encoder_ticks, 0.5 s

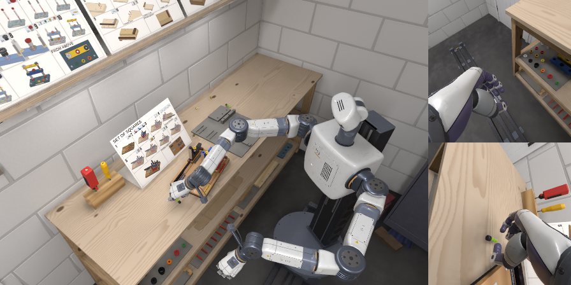R joints 91 23 -98 59 54 -68 42, 764 -229 30, -1 -37 -93, 100 -5 1, 15, tips 17 26 106, 18 68 108, 7 44 74, -10 40 66, -21 39 59. L joints 86 36 -88 77 76 -62 67, 690 153 28, -13 -40 -91, -94 -25 24, 18, tips 15 -31 124, 21 -64 125, 4 -63 125, -12 -64 122, -27 -66 110. Torso joints 608. Base. Camera 951 637 1253, -29 -66 -70, -91 41 -1
3083,2304,928,2718,2660,1272,2530,15,17,26,106,18,68,108,7,44,74,-10,40,66,-21,39,59,3029,2459,1050,2919,2912,1343,2813,18,15,-31,124,21,-64,125,4,-63,125,-12,-64,122,-27,-66,110,608,0,0,2048

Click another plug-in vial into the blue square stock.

3076,2341,880,2789,2625,1376,2405,15,17,26,106,18,68,108,7,44,74,-10,40,66,-21,40,59,3028,2460,1050,2918,2912,1344,2813,18,15,-31,124,21,-64,125,4,-63,125,-12,-64,122,-27,-66,110,609,0,0,2048
